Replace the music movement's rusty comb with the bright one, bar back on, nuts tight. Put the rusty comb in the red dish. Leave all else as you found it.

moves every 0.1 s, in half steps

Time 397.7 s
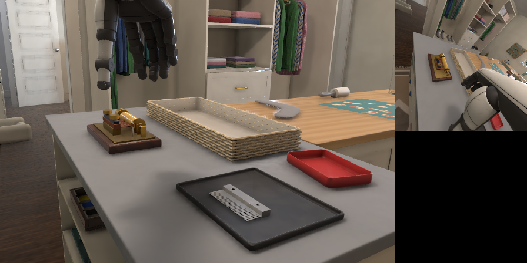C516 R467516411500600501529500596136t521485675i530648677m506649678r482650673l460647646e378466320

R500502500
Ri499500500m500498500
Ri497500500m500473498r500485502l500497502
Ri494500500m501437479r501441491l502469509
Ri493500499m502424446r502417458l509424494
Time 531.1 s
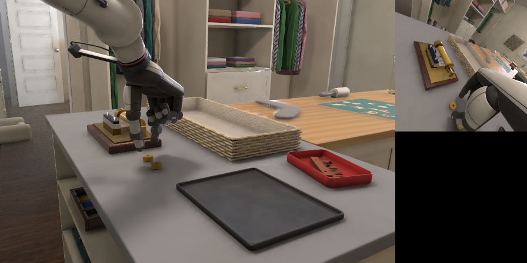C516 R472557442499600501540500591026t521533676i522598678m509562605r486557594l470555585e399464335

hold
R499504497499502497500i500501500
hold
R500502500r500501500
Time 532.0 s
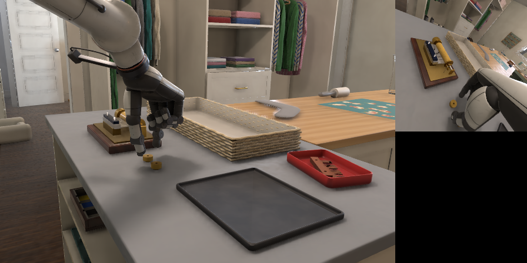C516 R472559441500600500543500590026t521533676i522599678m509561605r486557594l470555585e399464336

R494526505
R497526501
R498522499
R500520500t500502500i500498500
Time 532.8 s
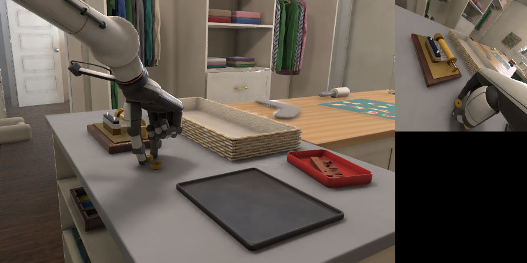C516 R472565443501600500543499590010t521544676i522589679m509561605r486557594l470555585e400464337

Rt500504499i501494498m500500498r500500498l501500498
Rt501509498i502489497m500499495r500500496l501500496
Rt501512497i502488497m500499495r500500496
Rt501512497m500500495r500500496l501501496
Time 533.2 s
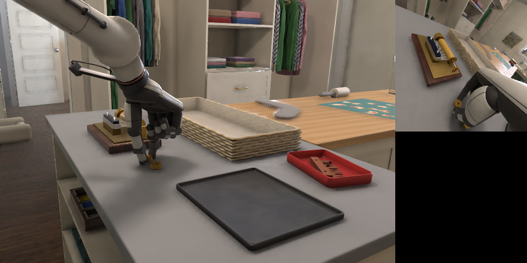C516 R472565442500600500543500590007t521545676i523585677m509561601r486557590l470555582e400464338

R498502499m500500495r500500496l501501496
R498486499r500500496
R496468502500496500500m500500496r499501496l500501497
R492450512500488500500m500500496r499501496l500501497
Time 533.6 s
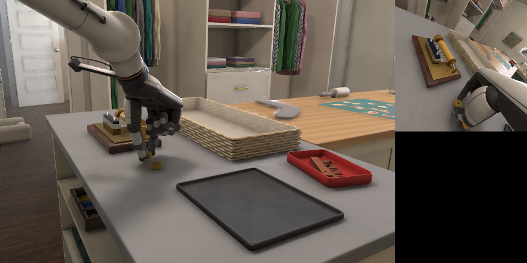C516 R471563442500600500542500591006t521545676i523585677m509561597r486557586l470556578e400464337

R486440520500480500500
R478428529500472500500t502511497m500500496r500501496l500501497
R472422537500466500500
R464432548501464503500m500501497r500502498l500501498
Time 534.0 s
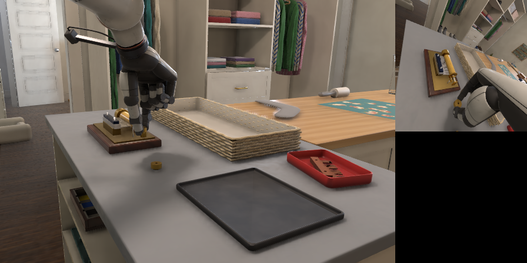C516 R467547449501600500523500597006t521546676i523585677m509562591r486558581l469558574e400464337

R457450558501462503500
R447470570501462503500m500502498r499502499l500501499
R441488576501462503500
R441498576502464501500
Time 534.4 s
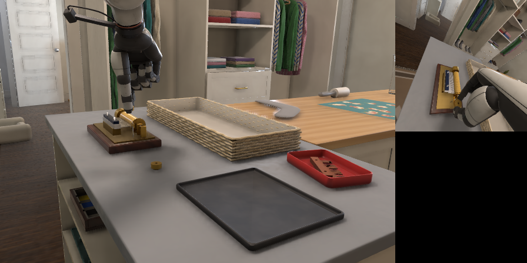C516 R458539461500600499498501600007t521546676i523585677m509563589r486560580l469559573e405466346

R447502570502468501500
R457502555502476501500
R469504537502484504500
R485502519503492502500
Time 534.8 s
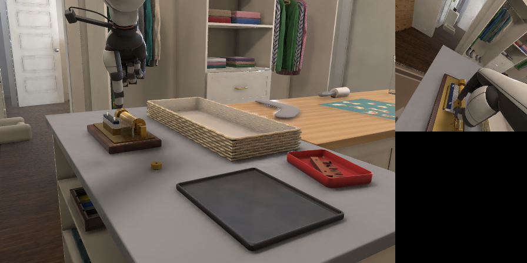C516 R447539476500600499476501597007t521546676i523585677m509564589r485560580l469560572e409468356

hold
R498500499502500501500
hold
hold
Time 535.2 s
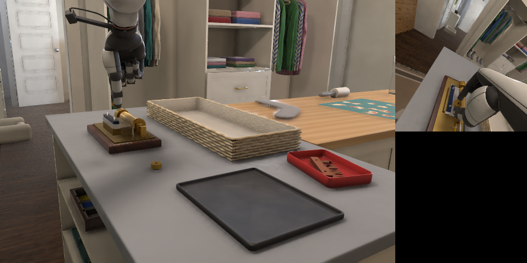C516 R446539477500600500475500597007t521546676i523585677m509564589r485560580l469560572e409469357

hold
hold
R495516497t503511497r500501499
R491528496
R491530496499500502500
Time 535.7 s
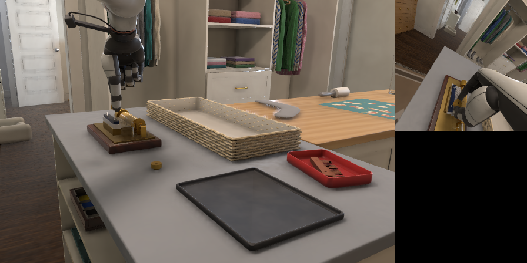C516 R445542476500600500475500597007t522546676i523585677m509564589r486561579l469560572e409469356

R495524497
R497514498
hold
R499500497
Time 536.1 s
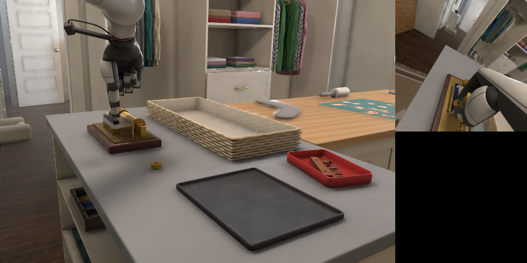C516 R444545476499600499475500597007t522546676i523585677m509564589r486561579l469560572e409469357

hold
hold
R501502498
R501504498
R499508497
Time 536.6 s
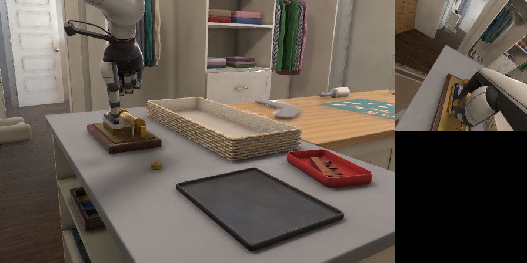C516 R444545476499600499475500597007t522546676i523585677m509564589r486561579l469560572e409469357

R499512497
R499512497
R499512497
hold
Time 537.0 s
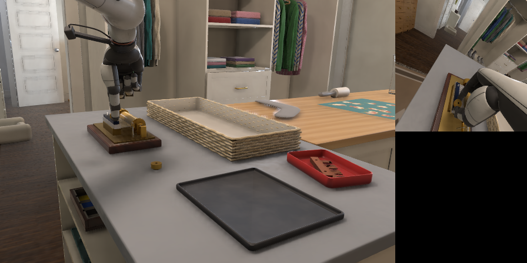C516 R445547476499600500475500597007t522546676i523586677m509564589r486561579l469560572e409469357

R499500497
hold
hold
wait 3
R498502496501516498500
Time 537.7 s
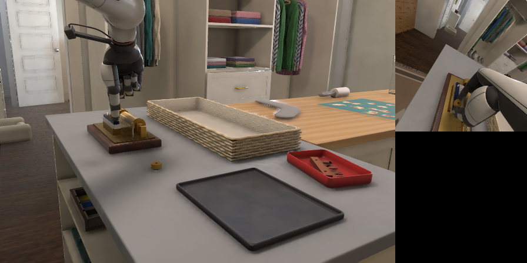C516 R445547476499600499476500597007t522546676i523586677m509564589r486561579l469560572e409469357

R498502496501532498500
R498502496501536498500
R498502499501538498500
R498502499501540498500
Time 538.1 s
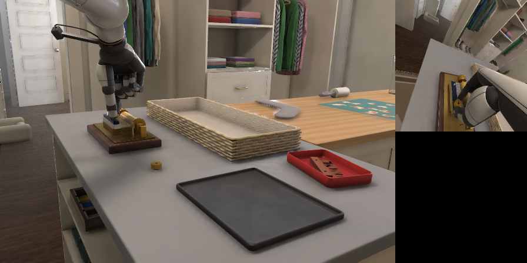C516 R445547476500600500500500600007t521546676i523586677m509564589r486561579l469560572e405467352

R499500497500538500500
R499500497500538500500
R498502499501538498500
R498500499501538498500
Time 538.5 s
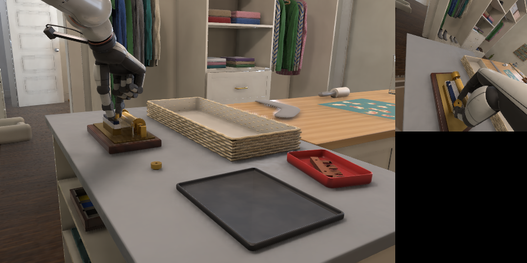C516 R445547476499600500529500596007t521546676i523586677m509564589r486561579l469560572e402466349

R498500499499538497500
R498502499499538497500
R498500499499538497500
R498500499500538500500
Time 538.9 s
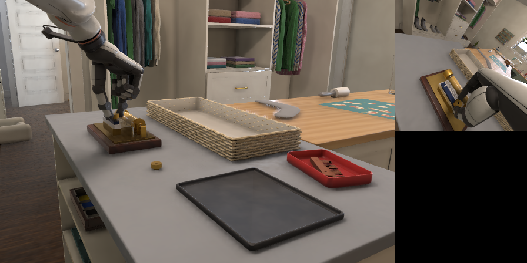C516 R445547476500600500558500581007t521546676i523586677m509564589r486561579l469560572e400466349

R498502499500540500500
R498500499498538499500
R498500499498538499500
R498502499498538499500
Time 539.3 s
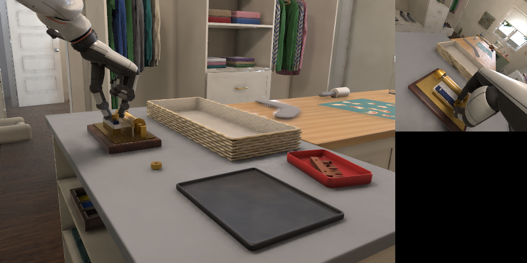C516 R445547476499600501579500561007t521546676i523586677m509564589r486561579l469560572e400466351

R498502499499536497500t502507499i500492498
R498500499499522497500t501502499i500497499
Rt500499500i500501500
Ri500501500
